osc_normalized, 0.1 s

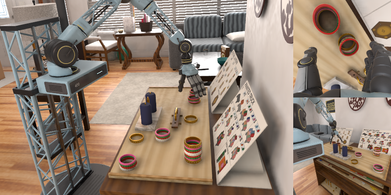R 611 442 81, 11 -6 -99, 85 -52 12, 152, tips 0 -92 176, 30 91 178, 0 90 178, -30 91 178. Base. Camera 1045 -1046 723, -41 82 -40, 91 41 -7

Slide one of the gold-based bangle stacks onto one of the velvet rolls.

[0.003, 0.031, 0.019, 0.001, 0.014, 0.028, -0.95, 0.000, 0.019, -0.001, 0.000, -0.026, 0.000, 0.000, -0.022, 0.005, 0.000, -0.026, 0.000, 0.000, 0.000, 0.000]
